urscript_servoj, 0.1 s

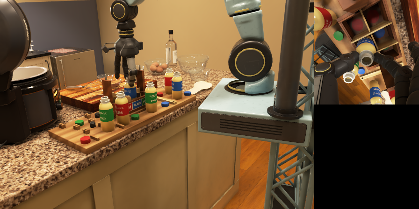R joints -6 10 -7 128 -1 40 45, 540 -11 168, 3 -3 -100, 70 -71 4, 26, tips 0 -26 175, 30 94 176, 0 23 177, -30 98 175. Torso joints 551. Camera -44 982 470, 40 -85 -34, -91 -41 -5
servoj([-0.1051, 0.1796, -0.1213, 2.2329, -0.0116, 0.6974, 0.7857])
rq_move(212)
set_thumb([0.000, -0.026, 0.175])
set_index([0.030, 0.094, 0.176])
set_middle([0.000, 0.023, 0.177])
set_ring([-0.030, 0.098, 0.175])
set_torso([0.551])

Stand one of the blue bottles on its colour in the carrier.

servoj([-0.1039, 0.1971, -0.1204, 2.2447, -0.0086, 0.6655, 0.7842])
rq_move(237)
set_thumb([0.000, -0.012, 0.171])
set_middle([0.000, 0.002, 0.169])
set_ring([-0.030, 0.097, 0.176])
